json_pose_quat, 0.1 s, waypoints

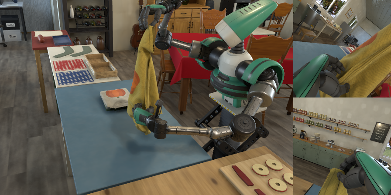R 547 -27 1363, 42 47 -77, 88 -1 48, 0, tips 18 44 121, 21 59 125, 4 57 125, -13 53 122, -28 55 109. L 564 26 998, -56 -81 -17, -82 57 0, 35, tips 15 -22 124, 21 -72 125, 4 -72 125, -12 -72 122, -27 -75 109. Base. Camera 989 1004 1596, -36 -81 -46, -92 38 4
{"right": {"position": [0.547, -0.027, 1.363], "rotation": [0.002, 0.626, 0.704, 0.335], "gripper": 0.000, "thumb": [0.018, 0.044, 0.121], "index": [0.021, 0.059, 0.125], "middle": [0.004, 0.057, 0.125], "ring": [-0.013, 0.053, 0.122], "little": [-0.028, 0.055, 0.109]}, "left": {"position": [0.564, 0.026, 0.998], "rotation": [0.571, 0.356, -0.676, 0.301], "gripper": 0.035, "thumb": [0.015, -0.022, 0.124], "index": [0.021, -0.072, 0.125], "middle": [0.004, -0.072, 0.125], "ring": [-0.012, -0.072, 0.122], "little": [-0.027, -0.075, 0.109]}, "base": [0.000, 0.000, 0.000]}

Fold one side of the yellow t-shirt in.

{"right": {"thumb": [0.017, 0.055, 0.117], "index": [0.021, 0.048, 0.121], "middle": [0.004, 0.053, 0.123], "little": [-0.028, 0.056, 0.109]}, "left": {"rotation": [0.569, 0.356, -0.677, 0.302], "gripper": 0.033, "thumb": [0.015, -0.023, 0.124], "ring": [-0.012, -0.069, 0.122], "little": [-0.027, -0.072, 0.109]}, "base": [0.000, 0.000, -0.001]}
